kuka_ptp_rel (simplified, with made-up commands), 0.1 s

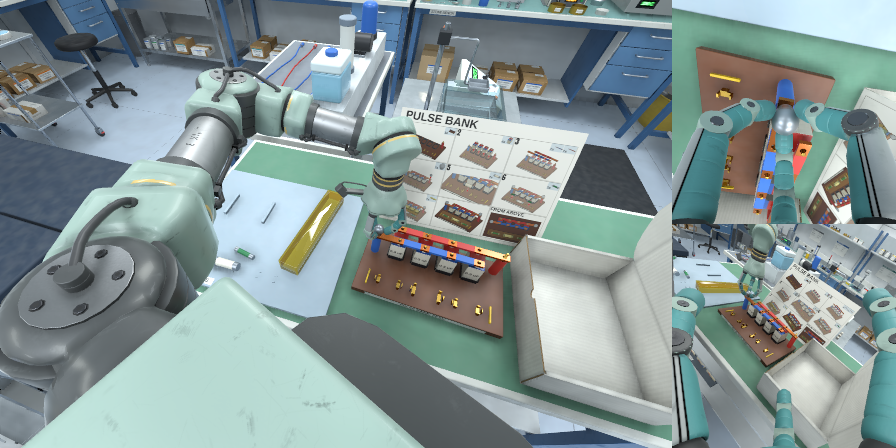R joints -12 32 58 140 -88 99 -144, 279 -276 332, 52 84 -12, 84 -53 -11, 142, tips 0 -82 147, 71 41 147, -71 41 147. L joints 85 46 -98 108 -126 95 96, 464 224 107, -1 0 -100, 48 88 -1, 23, tips 0 20 147, 15 -9 147, -18 -10 147. Torso joints 454. Base. Head 39 51. Camera 83 47 634, 49 39 -78, 62 -78 0

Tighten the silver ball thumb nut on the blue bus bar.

L: PTP_REL {A1 1.26, A2 -0.16, A3 -1.72, A4 0.06, A5 1.16, A6 -1.36, A7 -11.41}
L: GRIP(6.3)
L: SET_index({index_x 1.2, index_y -0.3, index_z 0.2})
L: SET_middle({middle_x -0.8, middle_y -1.2, middle_z 0.5})
